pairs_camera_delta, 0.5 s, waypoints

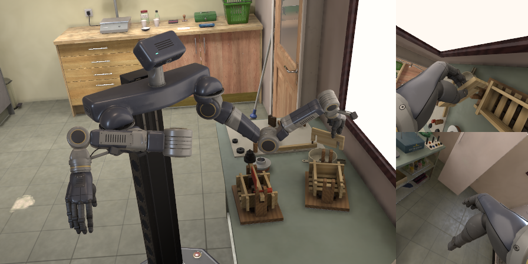R -321 253 1171, 7 88 47, 9 47 -88, 96, tips 15 -12 123, 21 106 124, 4 106 125, -13 107 122, -28 104 102. L 601 11 1704, -1 83 55, -69 39 -61, 6, tips 14 -37 124, 23 -58 125, 6 -58 125, -10 -43 56, -22 -42 51. Base. Camera 1908, -7 -88 -48

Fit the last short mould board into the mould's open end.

R: position x=+0 y=+0 z=+0 rotation rx=+0.0 ry=+0.0 rz=-0.1 | L: position x=-14 y=+138 z=-79 rotation rx=+0.2 ry=-25.7 rz=-13.9 grip=-6 thumb thumb_x=+2 thumb_y=-21 thumb_z=-8 index index_x=-2 index_y=+10 index_z=-4 middle middle_x=-1 middle_y=+12 middle_z=-5 ring ring_x=+0 ring_y=+1 ring_z=+1 little little_x=+1 little_y=+0 little_z=+1 | base forward=+0 left=+0 turn_left=+0.0
